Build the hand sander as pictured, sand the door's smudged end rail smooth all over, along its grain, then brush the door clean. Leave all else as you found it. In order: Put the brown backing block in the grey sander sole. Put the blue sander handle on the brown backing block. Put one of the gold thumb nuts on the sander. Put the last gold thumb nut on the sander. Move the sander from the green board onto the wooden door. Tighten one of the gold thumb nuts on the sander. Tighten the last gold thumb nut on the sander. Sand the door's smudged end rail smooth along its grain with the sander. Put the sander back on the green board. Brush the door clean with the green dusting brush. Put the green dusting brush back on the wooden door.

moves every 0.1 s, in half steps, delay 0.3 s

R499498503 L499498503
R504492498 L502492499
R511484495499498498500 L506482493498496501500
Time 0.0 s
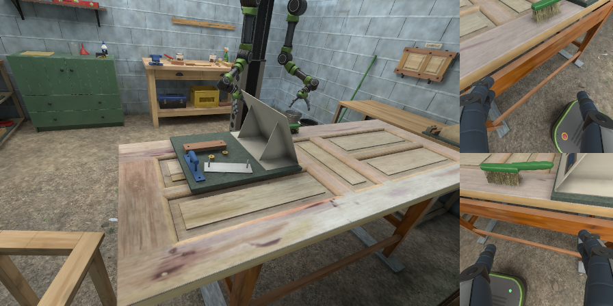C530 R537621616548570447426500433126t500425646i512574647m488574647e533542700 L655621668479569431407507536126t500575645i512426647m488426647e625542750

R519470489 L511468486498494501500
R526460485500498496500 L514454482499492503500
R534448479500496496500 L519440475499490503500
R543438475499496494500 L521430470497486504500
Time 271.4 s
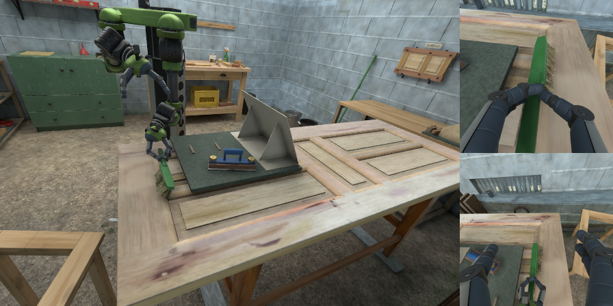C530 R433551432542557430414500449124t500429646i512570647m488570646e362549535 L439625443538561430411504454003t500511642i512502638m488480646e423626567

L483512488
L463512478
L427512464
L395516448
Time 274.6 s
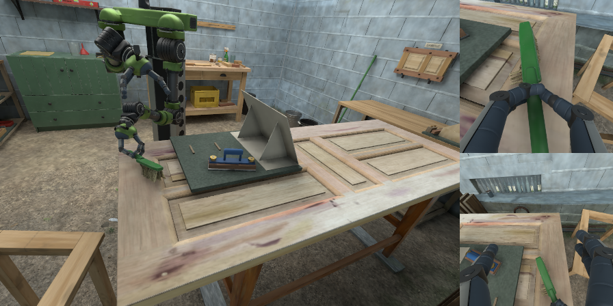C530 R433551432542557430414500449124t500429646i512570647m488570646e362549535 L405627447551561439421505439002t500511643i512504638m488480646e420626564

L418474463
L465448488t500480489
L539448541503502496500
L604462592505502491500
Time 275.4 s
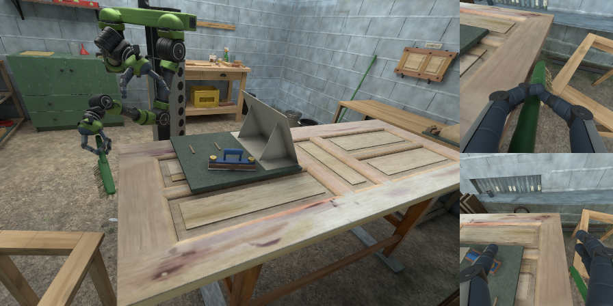C530 R433551432542557430414500449124t500429646i512570647m488570646e362549535 L380619440551562440420507440001t500509642i512503639m488479648e409622549

L621522600509496487500t500486494i500502500m500536482
L576544557i500501500m500533484
R500504496 L537544522503498496500t500486493m500532485
L515528504t500487494i500500501m500530486
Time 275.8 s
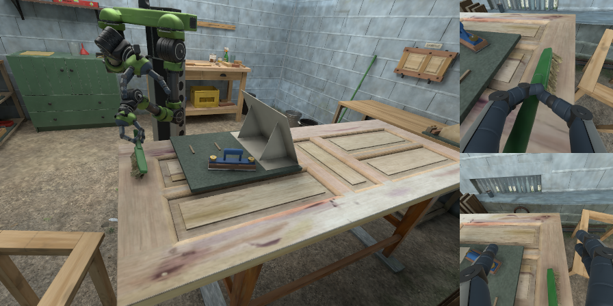C530 R433551432542557430414500449124t500429646i512570647m488570646e362549535 L408617465555560442420516442001t500509642i512503639m488478649e424626574

Lt500488495i500499501m500531486
Lm500530486
Lm500529487
L500508496t500488495i500498501
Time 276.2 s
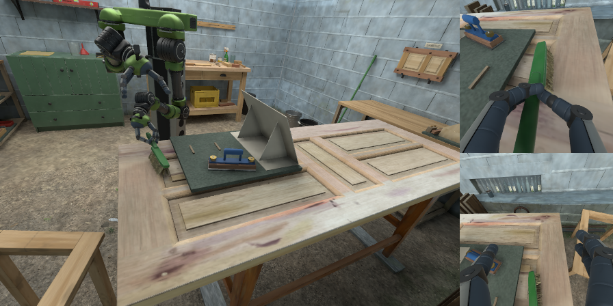C530 R433551432542557430414500449124t500429646i512570647m488570646e362549535 L418622473557560443421519441001t500509643i512503639m488479648e429624586

L500518496m500528487
L497530495
L484530490t500489495
L464528480m500529487
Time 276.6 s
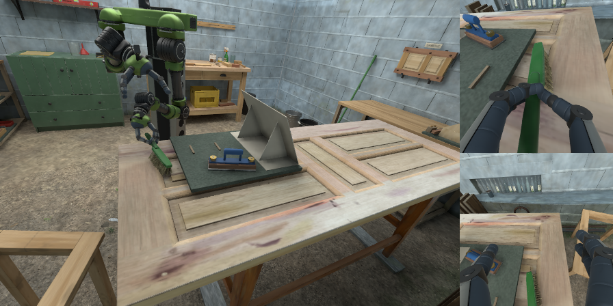C530 R433551432542557430414500449124t500429646i512570647m488570646e362549535 L418623473557560444422519441002t500510643i512502640m488480648e429624586

L427522459t500484491i500500501m500526491
L394516444t500481490i500500501m500526491
L363508435t500480489i500500501
L346504432t500483491i500498501m500526491
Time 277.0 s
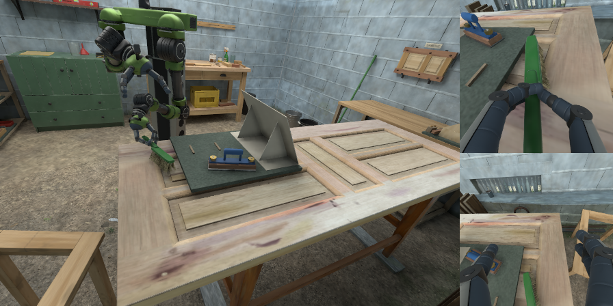C530 R433551433542557430414500449124t500429646i512570647m488570646e362549535 L416625473557559444422520441002t500510643i512502639m488479647e429624585

L338502429i500500501m500527490
L339502431
L354502434
L377496446
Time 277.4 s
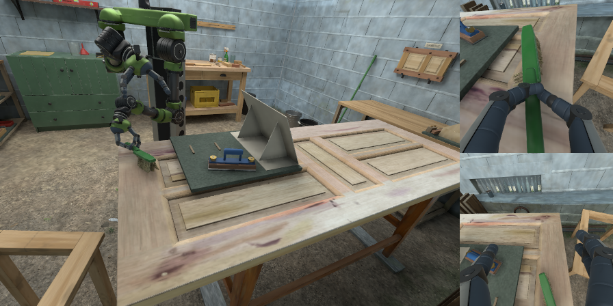C530 R433551432542557430414500449124t500429646i512570647m488570646e362549535 L395627462558560444422520441002t500509643i512502640m488478648e421626568

L418472462t500485492i500499500
L464448486
L538448537499496503500t500486493i500499500m500526490
L604464588498488501500i500499501
